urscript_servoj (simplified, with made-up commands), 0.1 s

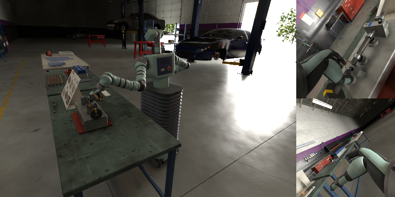R joints -6 73 -23 111 23 35 97, 401 -275 149, 21 98 -5, 98 -20 9, 81, tips 13 -10 103, 18 89 104, 3 90 105. L joints -43 36 89 84 92 -92 14, -69 764 181, 0 0 -100, -47 -88 0, 11, tips 15 -23 91, 14 -56 92, 6 -37 62. Torso joints 227. Base. Camera -1099 1230 666, 66 -64 -38, -69 -72 2
right: servoj([-0.1117, 1.2783, -0.4069, 1.9454, 0.4101, 0.6123, 1.7005])
right: rq_move(0)
right: set_thumb([0.013, -0.010, 0.103])
right: set_index([0.018, 0.089, 0.104])
right: set_middle([0.003, 0.090, 0.105])
left: servoj([-0.7542, 0.6287, 1.5448, 1.4591, 1.6081, -1.6051, 0.2461])
left: rq_move(221)
left: set_thumb([0.015, -0.023, 0.091])
left: set_index([0.014, -0.056, 0.092])
left: set_middle([0.006, -0.037, 0.062])
set_torso([0.227])
set_base([0.000, 0.000, 0.0000])

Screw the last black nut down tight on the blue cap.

left: servoj([-0.7657, 0.6337, 1.5484, 1.4649, 1.6204, -1.6116, 0.2593])
set_base([0.000, 0.000, -0.0001])
